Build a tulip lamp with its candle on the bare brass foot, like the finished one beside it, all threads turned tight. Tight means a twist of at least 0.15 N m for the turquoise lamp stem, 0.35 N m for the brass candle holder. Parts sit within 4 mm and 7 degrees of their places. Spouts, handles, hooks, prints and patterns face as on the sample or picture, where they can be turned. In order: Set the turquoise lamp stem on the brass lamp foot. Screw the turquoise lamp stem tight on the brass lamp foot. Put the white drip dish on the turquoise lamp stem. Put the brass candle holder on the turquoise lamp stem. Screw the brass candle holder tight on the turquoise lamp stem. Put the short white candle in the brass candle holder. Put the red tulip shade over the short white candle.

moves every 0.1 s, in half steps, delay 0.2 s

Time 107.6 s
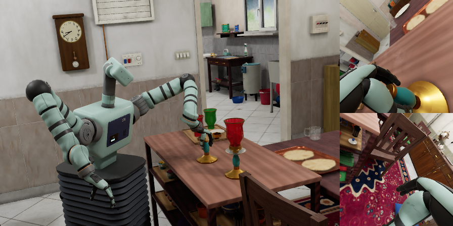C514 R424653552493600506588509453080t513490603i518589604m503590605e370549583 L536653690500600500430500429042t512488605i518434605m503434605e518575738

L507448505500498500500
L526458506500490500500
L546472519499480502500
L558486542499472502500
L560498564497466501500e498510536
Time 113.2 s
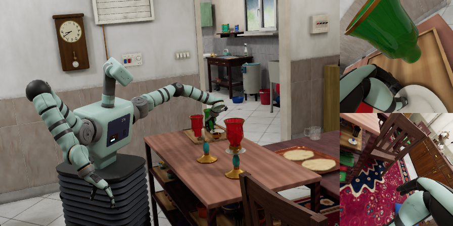C514 R424652552493600506588509453080t513490603i518589604m503590605e371550583 L556668807512599490576485437011t513472604i518450605m504447605e503593781

Lt500494500i500505500m500505500
Lm500505500
Lt500500499i500506500m500505500
Lt501488496i499509497m500503498
Lt503473486i499518491m500508495
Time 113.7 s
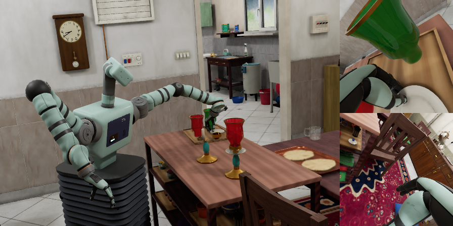C514 R424653552493600506588509453080t513490603i518589604m503590605e371550583 L556668807512599490576485437004t513469605i518452606m504452605e503593781

Lt506461475i498526483m501512492
L501500498t507462474i499527483m501513492
L499488497i500528483m500514492
L498476499t506464476
L497466501i498526484
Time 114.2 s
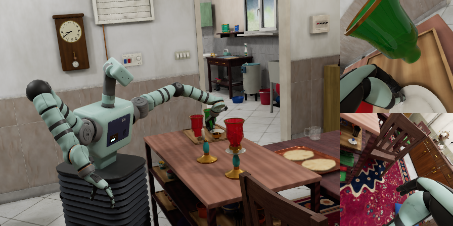C514 R424653552493600506588509453080t513490603i518589604m503590605e371550583 L556668807512599490576484437000t512465604i516454605m505454605e503592781

L496460500t506466477
L496460500
L497464501
L498472499
L498484499
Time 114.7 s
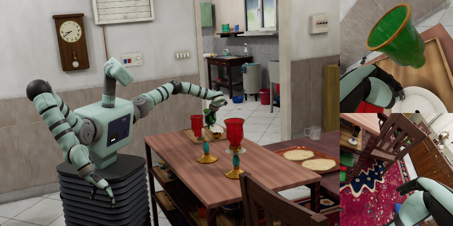C514 R424652553493600506588509453080t513490603i518589604m503590605e371549583 L556658807512599490576484437000t513463603i518457604m506455604e499589783

hold
hold
L497484497
L495464491499504497500
L491446475496508494500
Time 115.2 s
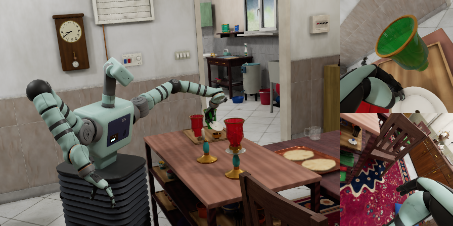C514 R424652553493600506588509453080t513490603i518589604m503590605e371549583 L556654807512599490576484437000t513463603i518457604m506455604e499587784

L486436455493510491500i498523486m499514492
L480438435491510490500
L478448419489512489500
L478460408489512489500t507465476m501512493
L476470403489512489500
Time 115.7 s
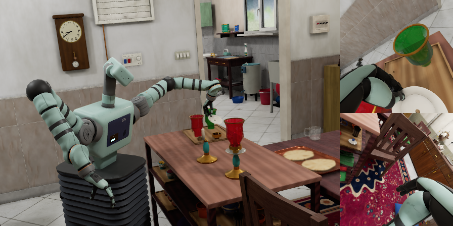C514 R424652553493600506588509453080t513490603i518589604m503590605e371549583 L554639797517597485570477432000t513464603i518457604m503456604e489584790

L475478400489512491500
L473484400488514493500e496506505
L473488400488514493500
L474492398486512492500
L474496398486512492500
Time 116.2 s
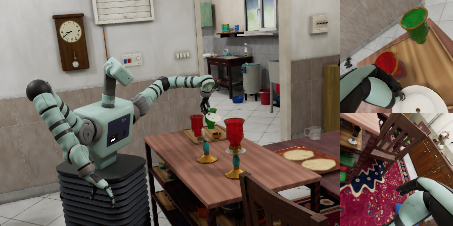C514 R424652553493600506588509453080t513490603i518589604m503590605e371549583 L549631774524594475560465428000t513464603i517457604m503457604e483584794

L474498396488512493500
L474502398488512493500
L474504398485514494500
L474506398485514494500
L474510398487514495500
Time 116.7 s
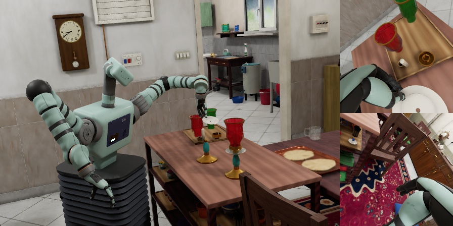C514 R424652553493600506588509453080t513490603i518589604m503590605e371549583 L541629742529587461546452426000t513464603i517457604m503457604e486583791

L475514399485514494500
L475516400483514493500e533476462
L475520405483514495500
L477522415483514495500
L483526438484512496500
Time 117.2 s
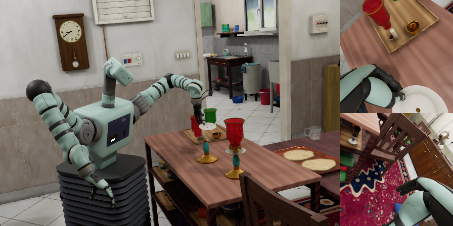C514 R424652552493600506588509453080t513490603i518589604m503590605e371549583 L536630717528581448534441427000t513464603i517457604m503457604e495578783

L488524462488510497500
L494516484492506499500
L497506497
hold
hold
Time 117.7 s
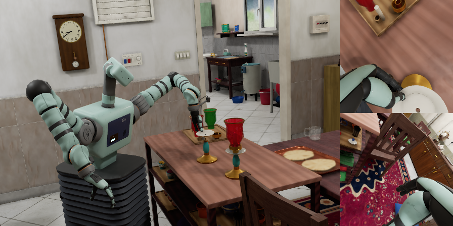C514 R424653552493600506588509453080t513490603i518589604m503590605e370549583 L531635699525572436523431431000t513464603i517457604m503457604e500576777

hold
hold
L499502502
hold
L499502502
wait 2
L497512501497500503500
L497522501492500503500
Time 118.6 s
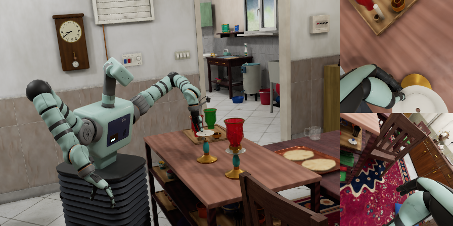C514 R424652552493600506588509453080t513490603i518589604m503590605e370549583 L531636699525572435523431432000t513464603i517457604m503457604e500576778

L497522501493500501500
L497518501496500500500
L498514499497500501500
L498512499
L497512501
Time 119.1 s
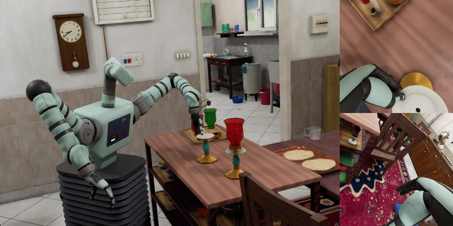C514 R424652552493600506588509453080t513490603i518589604m503590605e370549583 L531640699524569432525428435000t513464603i517457604m503457604e500578779

L497510501
L499510502
L499510502
hold
hold
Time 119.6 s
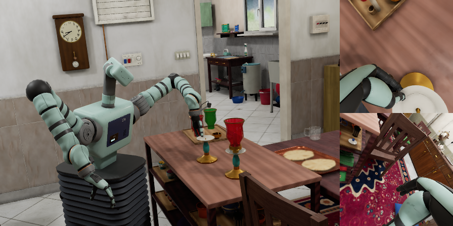C514 R424652552493600506588509453080t513490603i518589604m503590605e370549583 L531643699524569432525428435000t513464603i517457604m503457604e500578778

L498502499
hold
Lt504472484i499518490m501509495
L499502502500502500500t501490496i500507497m500503498
L499502502500504500500t500501500i500499500m499500500
L499502502500504500500t500501500m499499500
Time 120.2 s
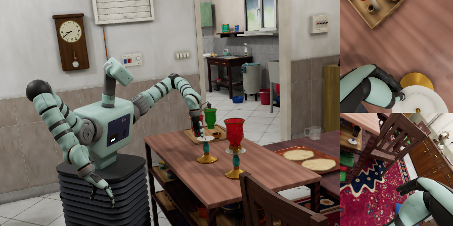C514 R424652552493600506588509453080t513490603i518589604m503590605e370549583 L531643699524569432525428435000t513464603i517457604m504456604e501578778

L500502504500504500500t500501499i500498500m500498500
L497502512t500501499i500497500m500497500
L491502520t500505499i500493500m500494500
L489498526502500501500t500513501i500488501m500488501
L493494527504496502500t500517501i500483501m500483501
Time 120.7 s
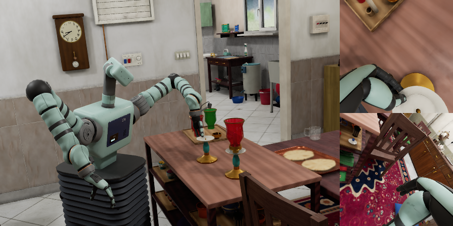C514 R424653552493600506588509453080t513490603i518589604m503590605e370549583 L532643700521569431523428434000t513467604i518455604m504455604e500579779

L504484532512488503500t500519501i500481501m500482501
L515474541519480506500t500519500i500481500m500481500
L524472556522476509500t500519500i500481500m500481500
L529476566524474510500t500516500i500486500m500485500
L531482576525474513500
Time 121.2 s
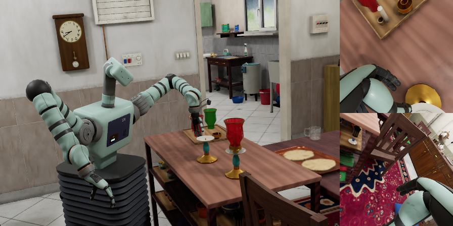C514 R424652552493600506588509453080t513490603i518589604m503590605e371549583 L532639709525575439530434431043t513488605i518432606m504433605e496579783

L534486579524474515500m500496500
L537490583522472514500
L539496584522472516500m500499500
L538502585521474517500
L538506585521474517500e514490482
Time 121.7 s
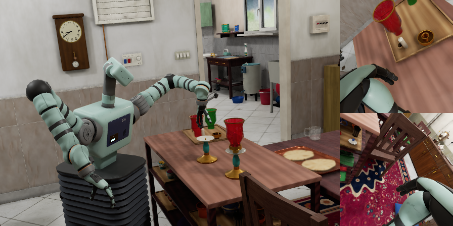C514 R424652552493600506588509453080t513490603i518589604m503590605e370549583 L541634730526589463555455430074t513504604i518418606m504418605e495579784

L539514584521474517500
L537520583521474517500
L536534580518472519500
L536546574516472520500
L528562562516476520500
